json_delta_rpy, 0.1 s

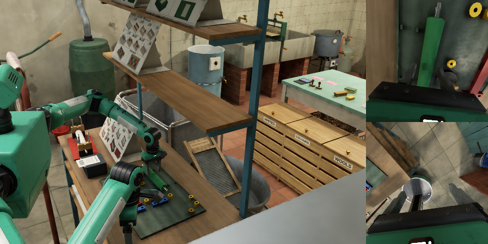R 506 -279 1186, 0 0 -100, 0 -100 0, 110. L 548 433 926, -1 0 -100, -87 -49 1, 54. Base. Camera 621 -1097 1957, 5 90 -44, 100 -5 0

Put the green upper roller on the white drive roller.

{"left": {"position": {"x": 0.4, "y": -0.8, "z": -8.5}}}
